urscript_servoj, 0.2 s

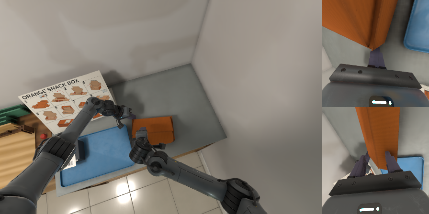R joints 25 6 -84 90 10 -75 -32, 361 131 185, 48 15 -87, -83 -26 -50, 55. L joints 24 22 -22 41 -57 -19 74, 482 244 40, 15 -48 -86, -26 82 -50, 0. Torso joints 689. Base. Head 12 68. Camera 216 12 976, 37 8 -93, 21 -98 0
servoj([0.4281, 0.1055, -1.4577, 1.5776, 0.1808, -1.3104, -0.5598]) # right
rq_move(105) # right
servoj([0.4115, 0.3913, -0.3854, 0.7171, -0.9923, -0.3309, 1.2901]) # left
rq_move(255) # left
set_torso([0.689])
set_base([0.000, 0.000, 0.0000])
set_head([0.2087, 1.1860])

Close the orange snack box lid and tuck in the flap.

servoj([0.4220, 0.1075, -1.4613, 1.5686, 0.1812, -1.3000, -0.5572]) # right
servoj([0.3679, 0.3831, -0.3844, 0.7756, -0.9680, -0.3508, 1.3087]) # left
set_head([0.2063, 1.1861])
